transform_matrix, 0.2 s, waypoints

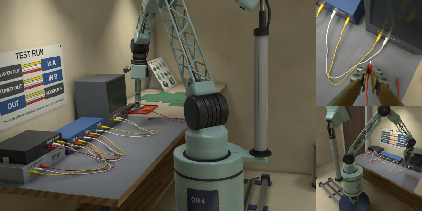R -514 -507 927, 2 -9 -100, -95 -31 1, 10. Base. Camera 1545 311 1434, -92 -31 -23, -31 95 -5
matrix: 0.305 -0.952 0.019 -0.514 -0.948 -0.305 -0.094 -0.507 0.095 0.011 -0.995 0.927; gripper: 0.010
base: 0.000 0.000 0.000

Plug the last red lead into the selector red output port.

matrix: 0.146 -0.989 0.014 -0.423 -0.984 -0.147 -0.102 -0.549 0.103 0.001 -0.995 0.926; gripper: 0.000
base: -0.001 0.000 0.000
